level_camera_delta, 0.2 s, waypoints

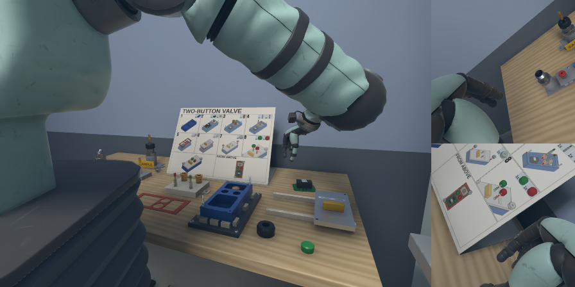R 225 200 713, -17 98 -4, -16 1 99, 19, tips 13 17 104, 13 61 105, 5 37 62. L -608 -7 750, 0 100 0, -10 0 -99, 81, tips 13 10 103, 18 -89 104, 3 -90 105. Base. Camera 321, -1 21 98, 100 3 0

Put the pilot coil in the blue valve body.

R552507518501532505501t500499500i501500500m500500500 L499500500500500500500 B500500500
